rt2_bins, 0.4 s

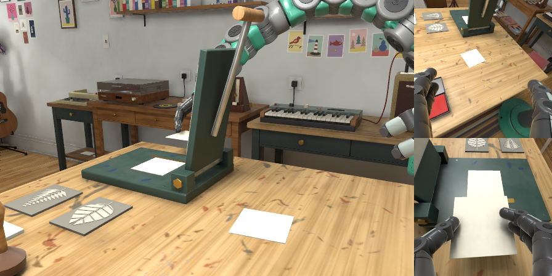R 787 -267 90, 47 53 -71, 80 -59 8, 65, tips 0 -44 146, 12 31 145, -12 45 147. L 556 307 230, 30 -75 -59, -89 -44 11, 126, tips 0 75 145, 12 -74 147, -12 -74 147. Camera 837 637 308, -10 -96 -26, -99 10 -1

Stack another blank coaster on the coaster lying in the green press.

0 177 180 115 128 128 128 154 128 128 128 128 128 128 128 128 128 128 128 128 128 128 128 0 128 128 128 128 128 128 128 128 128
